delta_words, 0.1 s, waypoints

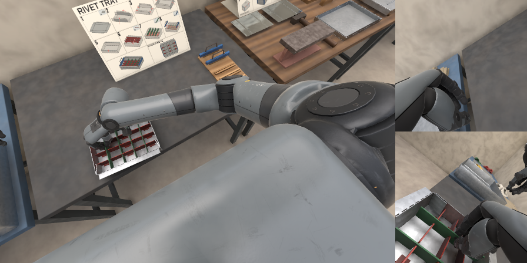R -354 619 228, -11 99 -4, -88 -11 -46, 0, tips 16 42 123, 24 54 125, 6 54 124, -14 43 56. L -632 508 205, 0 100 0, 73 0 -69, 12, tips 16 -32 123, 25 -61 125, 6 -61 125, -13 -40 67. Base. Camera 1457, 0 91 42, 100 0 0

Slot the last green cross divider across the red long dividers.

R down 12 tipaway 0 open 1t507534481i498478489m500485491r500500500 L right 1 tipaway 0 open 1t500501500i500499500m500500500r500500499 B500500500
